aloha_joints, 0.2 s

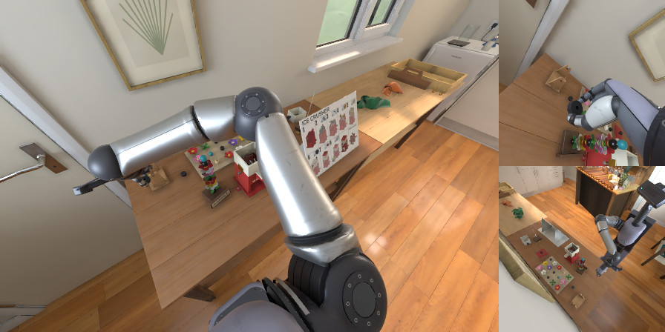R joints 119 14 63 94 -102 -70 95, 548 39 258, 2 1 -100, 97 -23 1, 14, tips 13 20 104, 13 55 105, 5 37 53, -8 36 47. Torso joints 816. Base. Head -35 50. Camera 114 -45 685, 53 -37 -77, -57 -82 0
[2.083, 0.247, 1.099, 1.638, -1.772, -1.214, 1.663, 0.17, 0.013, 0.020, 0.104, 0.013, 0.055, 0.105, 0.005, 0.037, 0.053, -0.008, 0.036, 0.047, 0.816, 0.000, 0.000, 0.000, -0.610, 0.871]

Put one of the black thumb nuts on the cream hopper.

[2.190, 0.404, 1.080, 1.796, -1.725, -1.331, 1.757, 0.00, 0.013, 0.029, 0.103, 0.014, 0.046, 0.103, 0.005, 0.038, 0.053, -0.008, 0.036, 0.047, 0.817, 0.000, 0.000, 0.000, -0.609, 0.871]
